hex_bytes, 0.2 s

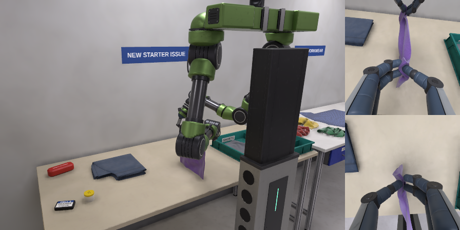R 73 561 1591, -7 99 12, 86 0 51, 1, tips 0 -8 142, 12 10 145, -12 9 145. L 183 573 1407, -37 68 63, 86 0 51, 0, tips 0 8 142, 12 -9 145, -12 -7 144. Base. Camera 815, 0 28 96, 100 0 0

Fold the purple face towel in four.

7DD8EF8B87CB7F8815FFF80080080080080080080080080077D8EE88C7DB7C77ECFFF800800800800800800800800800800800800
